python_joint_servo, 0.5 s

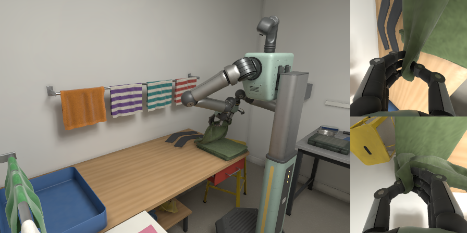R joints -11 20 -33 134 -9 -96 -54, 372 -98 1016, 36 4 -93, -20 98 -3, 3, tips 0 -5 142, 23 12 146, 0 15 147, -23 9 145. L joints 56 35 -120 134 41 -95 79, 371 86 1016, 56 2 -83, -82 -11 -56, 7, tips 0 9 142, 23 -12 145, 0 -16 146, -23 -11 145. Torso joints 935. Base. Camera -581 1300 1550, 72 -63 -30, -65 -76 1
right.servo_j([-0.186, 0.347, -0.580, 2.347, -0.157, -1.678, -0.947])
right.gripper.move(0.003)
right.move_thumb(0.000, -0.005, 0.142)
right.move_index(0.023, 0.012, 0.146)
right.move_middle(0.000, 0.015, 0.147)
right.move_ring(-0.023, 0.009, 0.145)
left.servo_j([0.978, 0.614, -2.100, 2.333, 0.722, -1.663, 1.383])
left.gripper.move(0.007)
left.move_thumb(0.000, 0.009, 0.142)
left.move_index(0.023, -0.012, 0.145)
left.move_middle(0.000, -0.016, 0.146)
left.move_ring(-0.023, -0.011, 0.145)
torso.move(0.935)
base.move(0.000, 0.000, 0.000)

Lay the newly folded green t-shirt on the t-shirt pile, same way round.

right.servo_j([-0.311, 0.401, -0.599, 2.317, -0.147, -1.596, -0.914])
right.gripper.move(0.000)
right.move_thumb(0.000, 0.014, 0.130)
right.move_index(0.023, -0.002, 0.140)
right.move_middle(0.000, -0.002, 0.140)
right.move_ring(-0.023, -0.001, 0.140)
left.servo_j([0.890, 0.580, -2.170, 2.287, 0.730, -1.635, 1.444])
left.gripper.move(0.000)
left.move_thumb(0.000, -0.011, 0.130)
left.move_index(0.023, -0.003, 0.141)
left.move_middle(0.000, -0.002, 0.141)
left.move_ring(-0.023, -0.001, 0.140)
torso.move(0.934)
